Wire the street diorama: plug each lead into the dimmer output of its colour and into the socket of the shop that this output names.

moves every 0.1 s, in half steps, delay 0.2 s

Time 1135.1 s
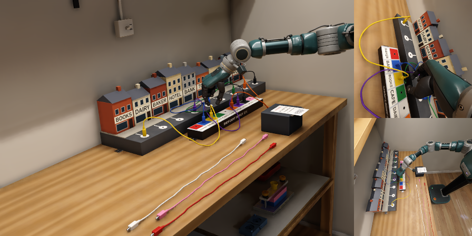C518 R526607626498597525400500491009t515530625i515564626m507543575r490540566l479539559e634555616

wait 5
R501500498
hold
hold
hold
R496510499500492500500t500502500i500499500
R489522502500484500500
R485530504500478500500t500501500
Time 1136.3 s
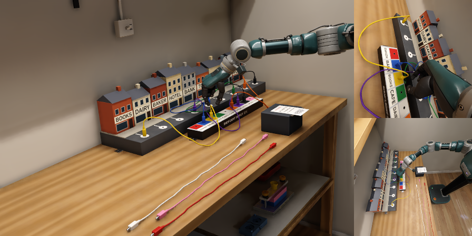C518 R527607627498597525400500491009t515530625i515564626m507543575r490540566l479539559e634555616

R485532504502476501500
R489530505502480501500
R493528503500486500500
R496524502
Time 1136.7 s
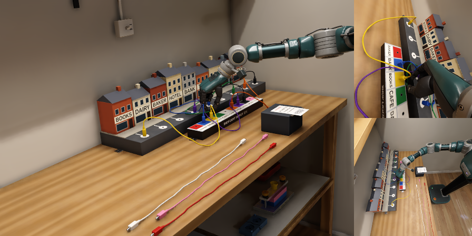C518 R524613628494597524403500477007t515531625i515563626m507543575r490540566l479539559e631558613

R496522502
R500514500m499500500
hold
hold
